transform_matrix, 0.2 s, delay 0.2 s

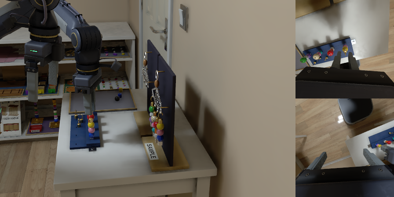R 377 -312 268, -11 2 -99, 30 95 -2, 110. L 485 -114 116, -1 1 -100, -36 -93 0, 21. Base. Camera 486 -1196 594, 15 91 -38, 99 -16 0
right matrix: -0.946 0.303 -0.114 0.377 0.303 0.953 0.017 -0.312 0.114 -0.019 -0.993 0.268; gripper: 0.110
left matrix: 0.934 -0.357 -0.005 0.485 -0.357 -0.934 0.007 -0.114 -0.007 -0.005 -1.000 0.116; gripper: 0.021
base: 0.000 0.000 0.000

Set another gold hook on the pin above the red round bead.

right matrix: -0.946 0.303 -0.114 0.377 0.303 0.953 0.016 -0.312 0.114 -0.019 -0.993 0.268
left matrix: 0.977 0.213 -0.001 0.477 0.213 -0.977 0.007 -0.093 0.000 -0.007 -1.000 0.129
base: 0.000 0.000 -0.001
